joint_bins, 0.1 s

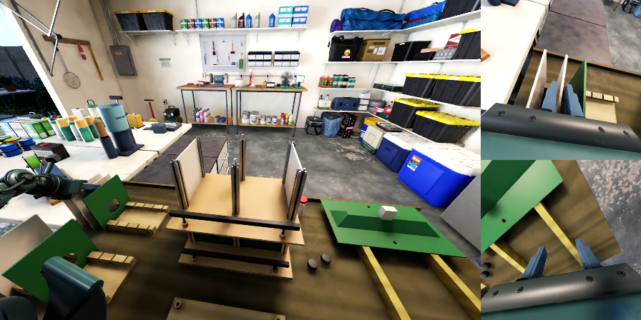R joints 98 63 -108 68 -83 81 16, 503 -497 155, 0 0 -100, -20 -98 0, 57. L joints 125 110 -125 75 -79 41 -29, 380 726 164, 73 15 -67, 21 -98 0, 16. Torso joints 488. Base. Head 19 31. Camera 114 30 569, 81 28 -51, 33 -94 0

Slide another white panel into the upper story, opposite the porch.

128 128 128 128 128 128 128 132 128 128 128 128 128 128 128 0 128 128 128 128 128 128
